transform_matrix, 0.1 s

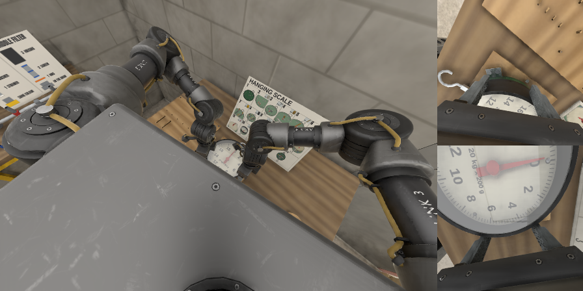R 340 45 65, 1 -1 -100, 100 -6 1, 80. L 316 250 64, 0 1 -100, 96 29 1, 81. Base. Head 34 63. Camera 103 36 725, 37 26 -89, 56 -83 0
right matrix: 0.062 0.998 0.007 0.340 0.998 -0.062 -0.010 0.045 -0.010 0.008 -1.000 0.065; gripper: 0.080
left matrix: -0.288 0.958 0.004 0.316 0.958 0.288 0.009 0.250 0.007 0.007 -1.000 0.064; gripper: 0.081
base: 0.000 0.000 0.000
head: 0.599 1.101

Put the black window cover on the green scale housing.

right matrix: 0.069 0.998 0.008 0.339 0.998 -0.069 -0.002 0.048 -0.001 0.008 -1.000 0.063
left matrix: -0.286 0.958 0.006 0.315 0.958 0.286 0.000 0.246 -0.001 0.005 -1.000 0.061; gripper: 0.080
head: 0.598 1.100
